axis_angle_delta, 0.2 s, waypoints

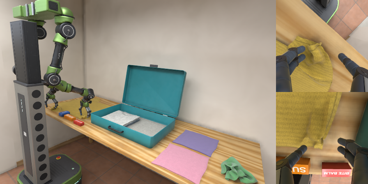R 261 -193 45, 0 0 -100, 14 -99 0, 76, tips 0 -47 146, 12 46 147, -12 46 147. L 170 254 47, 0 0 -100, -55 84 0, 82, tips 0 50 146, 12 -49 147, -12 -49 147. Base. Camera -642 -1402 636, 81 54 -23, 57 -82 6

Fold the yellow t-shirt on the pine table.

right position: -0.1 0.1 0.6; rotation: 0.00 0.00 1.00 11.1; gripper: 7.5; thumb: 0.0 0.0 0.0; index: 0.0 -0.1 0.0; middle: 0.0 -0.1 0.0
left position: 0.0 0.0 0.6; rotation: 0.00 -0.01 1.00 4.3; gripper: 7.5; thumb: 0.0 -0.3 0.0; index: 0.0 0.3 0.0; middle: 0.0 0.3 0.0
base: 0.0 0.0 0.0
